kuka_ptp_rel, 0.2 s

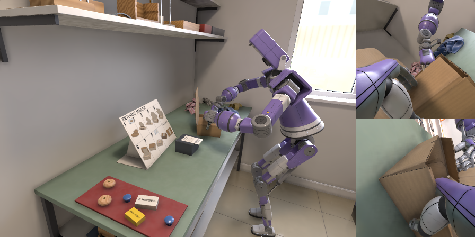R joints 86 57 -87 103 80 -23 -65, 524 -138 822, 58 4 -81, -6 100 1, 3, tips 13 38 123, 16 56 124, 4 57 124, -12 58 121. L joints 66 51 -49 94 -59 49 101, 506 104 899, 21 -48 -85, -7 86 -51, 70, tips 15 -4 124, 21 -89 125, 4 -89 125, -13 -90 121. Torso joints 423. Base. Camera 431 1452 1410, 20 -92 -34, -98 -22 2

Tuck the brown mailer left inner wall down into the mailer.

R: PTP_REL {A1 0.00, A2 0.00, A3 0.01, A4 0.06, A5 -0.19, A6 -0.03, A7 0.19}
R: GRIP(0.0)
L: PTP_REL {A1 4.86, A2 -1.42, A3 -6.30, A4 0.71, A5 -9.55, A6 -0.55, A7 7.30}
L: GRIP(66.4)
L: SET_thumb({thumb_x -0.1, thumb_y -3.9, thumb_z 0.0})
L: SET_index({index_x -0.2, index_y 3.3, index_z 0.0})
L: SET_middle({middle_x 0.0, middle_y 2.6, middle_z 0.0})
L: SET_ring({ring_x 0.0, ring_y 3.0, ring_z 0.0})
